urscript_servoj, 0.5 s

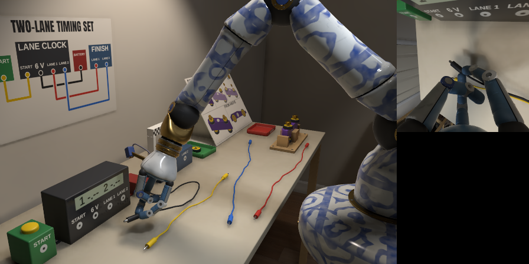R joints -4 41 4 105 54 28 75, 567 177 56, 21 46 -86, -37 -78 -50, 14, tips 0 28 100, 8 2 145, -8 2 145. Torso joints 510. Base. Camera 131 744 475, 43 -85 -30, -89 -45 1
servoj([-0.0764, 0.7132, 0.0748, 1.8348, 0.9489, 0.4935, 1.3116])
rq_move(230)
set_thumb([0.000, 0.028, 0.100])
set_index([0.008, 0.002, 0.145])
set_middle([-0.008, 0.002, 0.145])
set_torso([0.510])
set_base([0.000, 0.000, 0.0000])

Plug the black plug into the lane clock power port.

servoj([-0.0555, 0.6560, 0.3172, 2.0066, 1.3634, -0.0395, 1.4709])
rq_move(255)
set_index([-0.002, 0.001, 0.140])
set_middle([0.001, 0.001, 0.140])
